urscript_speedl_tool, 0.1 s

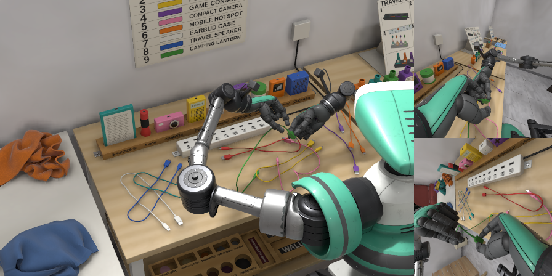R 271 1164 1301, -52 -1 -86, -57 75 34, 4, tips 16 33 124, 16 59 126, 7 45 63, -10 43 56, -22 42 51. L 233 1116 1285, 64 67 -38, -51 0 -86, 11, tips 15 -28 124, 16 -65 126, 6 -44 74, -10 -40 66, -21 -39 60. Base. Camera 1324, 0 67 74, 100 -1 0

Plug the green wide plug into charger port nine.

speedl(in_tool([0.000, 0.000, 0.000, 0.00, 0.00, 0.00]), a=5) # right
rq_move(255) # right
set_thumb([0.000, 0.000, 0.000]) # right
set_index([0.000, 0.000, 0.000]) # right
set_middle([0.000, 0.000, 0.000]) # right
set_ring([0.000, 0.000, 0.000]) # right
set_little([0.000, 0.000, 0.000]) # right
speedl(in_tool([0.000, 0.000, 0.000, 0.00, 0.00, 0.00]), a=5) # left
rq_move(228) # left
set_thumb([0.000, 0.000, 0.000]) # left
set_index([0.000, 0.000, 0.000]) # left
set_middle([0.000, 0.000, 0.000]) # left
set_ring([0.000, 0.000, 0.000]) # left
set_little([0.000, 0.000, 0.000]) # left
set_base([0.000, 0.000, 0.00])
